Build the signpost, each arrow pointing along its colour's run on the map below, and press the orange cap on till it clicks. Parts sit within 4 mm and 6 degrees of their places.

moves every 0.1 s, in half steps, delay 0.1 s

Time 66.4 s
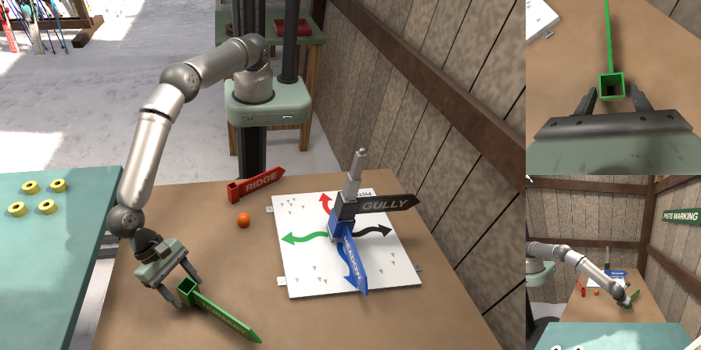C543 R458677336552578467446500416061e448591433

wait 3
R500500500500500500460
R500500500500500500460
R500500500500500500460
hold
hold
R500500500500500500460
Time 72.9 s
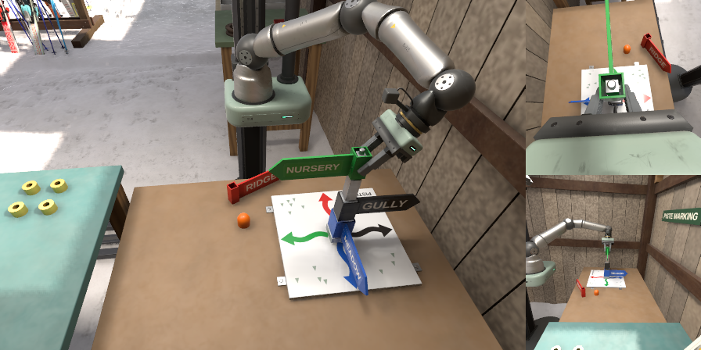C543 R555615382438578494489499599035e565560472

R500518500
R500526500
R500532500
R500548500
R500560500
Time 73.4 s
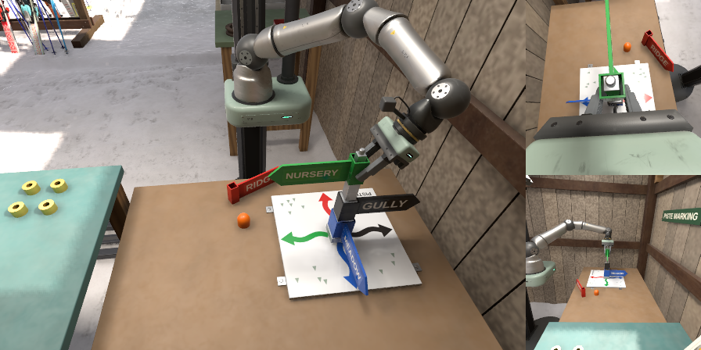C543 R555621382438578494489499599035e567563472

R500556500
R500542500
R500526500
R500516500500502500526
hold
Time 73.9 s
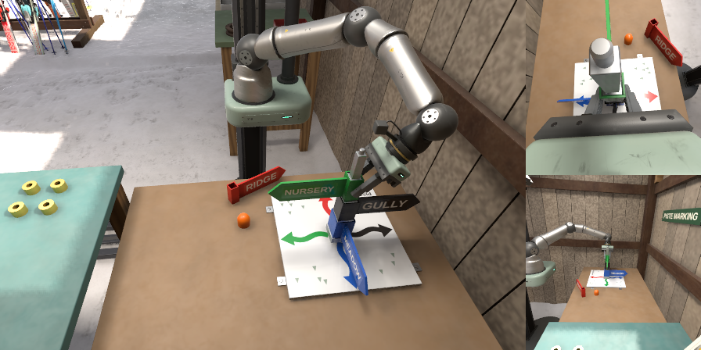C543 R555634382438578494489499599035e569568471

hold
R500500500
hold
hold
R514482503
R530458504
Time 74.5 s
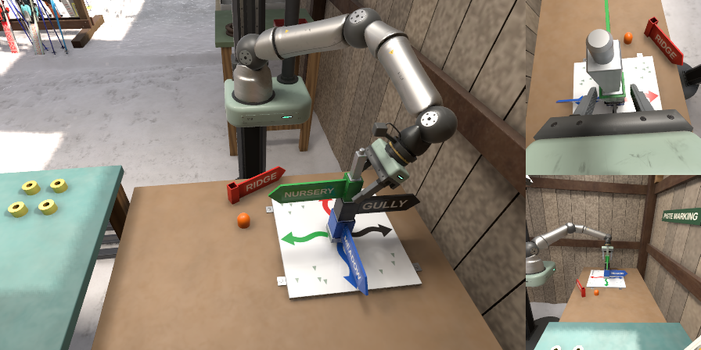C543 R555634382438578494490499599061e569569471

R544430505
R548406505
R538390504500498500500
R522384503500496498475
R504382506500484494500
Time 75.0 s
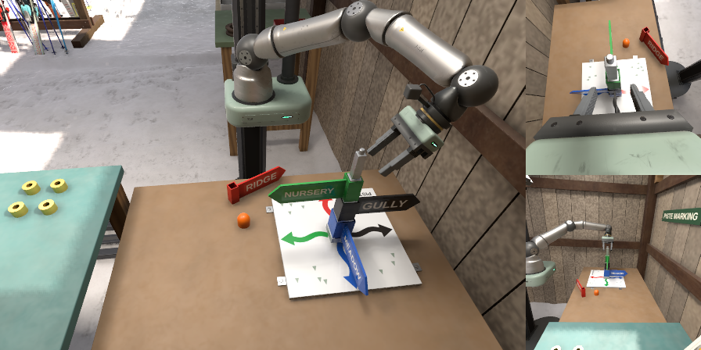C543 R566610383438578493488499599061e566564470

R491388509503470490500e479424547
R479414517505452484500
R465448518507438480500
R456476525511432481500
R456496525513432483500
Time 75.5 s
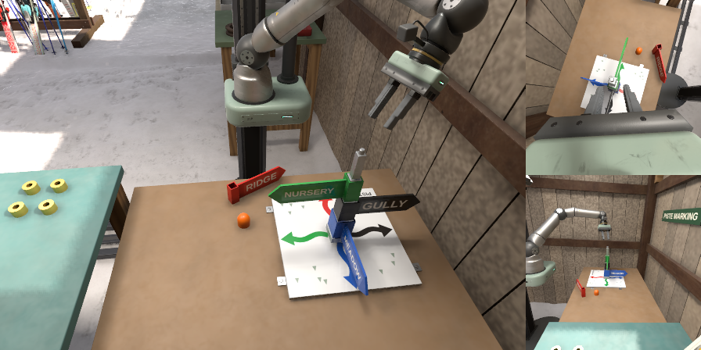C543 R560587387457587475449500586036e557540485

R456504525517432483500
R454504529519432485500
R454502529519432487500
R454502531521432491500
R452500533522432495500
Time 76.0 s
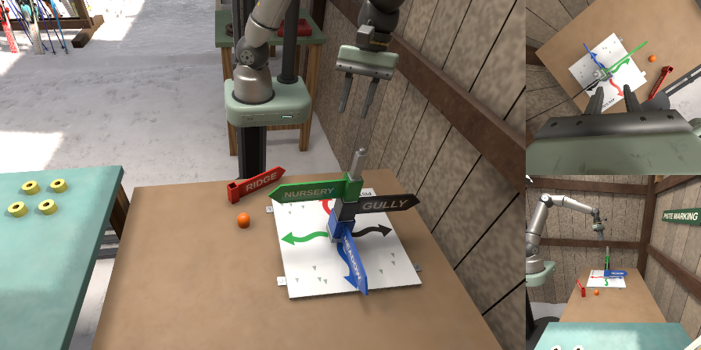C543 R548588395489595472407500536036e530518496

R452500533524432497500
R450502535526432500500
R448506535526430502500
R446512535524430505500
R446520535521432509500
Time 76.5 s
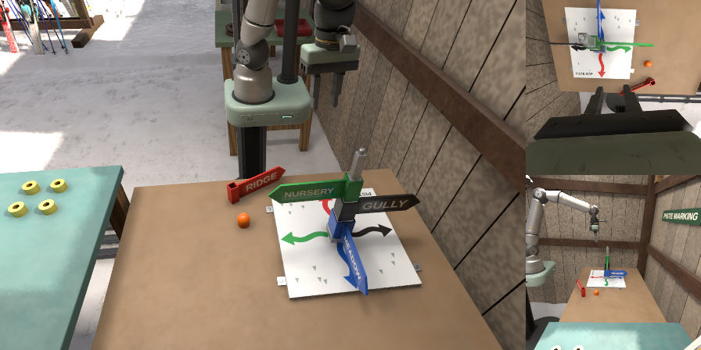C543 R534589404502600493404500471036e514512495

R446532535521432513500e500504492
R446544533519432515500
R444562531517432517500
R442574531515432519500
R444590529513432521500
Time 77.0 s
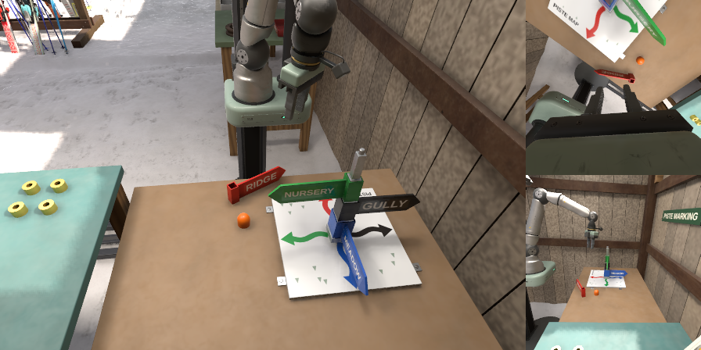C543 R518602413488599508442499419036e513513493

R446602527509432521500
R444606525507432522500
R446606525503432524500
R449606523499434524500e537514486
R449604521497434522500e549522481
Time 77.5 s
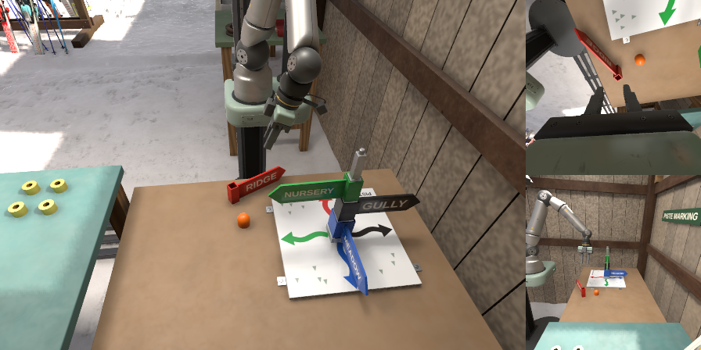C543 R503631421464593498504500400036e516515489

R453598515495440520500
R457590509493450518500
R464578504493462512500
R468568498496472508500
R474552494496484504500
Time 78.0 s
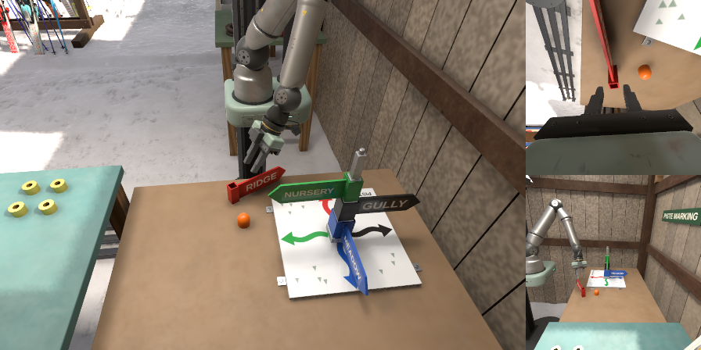C543 R491656424456586475550500413036e536526481

R482536493498492502500
R486522495
R492512496
R498506498
hold
